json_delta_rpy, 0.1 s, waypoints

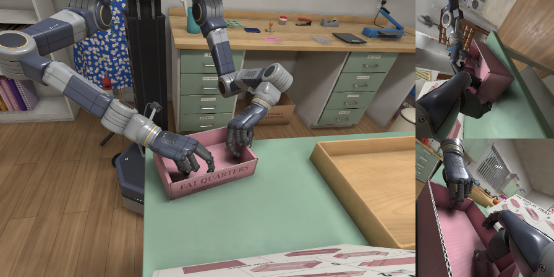R 641 -49 840, 34 38 -86, 58 63 51, 58, tips 15 10 124, 24 83 126, 7 83 125, -10 40 66, -22 39 59. L 608 105 831, 45 -9 -89, 4 100 -8, 16, tips 15 -31 124, 23 -62 125, 6 -62 125, -10 -40 66, -22 -39 60. Base. Camera 1032 -237 1310, -68 36 -64, 41 91 8

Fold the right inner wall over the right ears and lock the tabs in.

{"right": {"position": {"x": 10.2, "y": -1.8, "z": -0.9}, "rotation": {"roll": 0.1, "pitch": 0.1, "yaw": 0.0}, "thumb": {"thumb_x": -0.2, "thumb_y": 1.2, "thumb_z": 0.1}, "index": {"index_x": 0.0, "index_y": 0.2, "index_z": 0.0}, "middle": {"middle_x": -0.1, "middle_y": -0.8, "middle_z": 0.5}, "ring": {"ring_x": 0.0, "ring_y": 0.1, "ring_z": 0.8}, "little": {"little_x": 0.4, "little_y": 0.0, "little_z": -0.9}}, "left": {"position": {"x": 10.8, "y": -2.7, "z": -0.8}, "rotation": {"roll": -0.4, "pitch": -0.1, "yaw": -0.6}, "thumb": {"thumb_x": -0.2, "thumb_y": 0.2, "thumb_z": 0.5}, "index": {"index_x": 0.0, "index_y": -0.2, "index_z": 0.1}, "middle": {"middle_x": -0.1, "middle_y": 0.3, "middle_z": -0.1}, "ring": {"ring_x": 0.0, "ring_y": 0.0, "ring_z": 0.5}, "little": {"little_x": 0.2, "little_y": 0.0, "little_z": 0.2}}, "base": {"forward": 0.0, "left": -0.1, "turn_left": 0.0}}
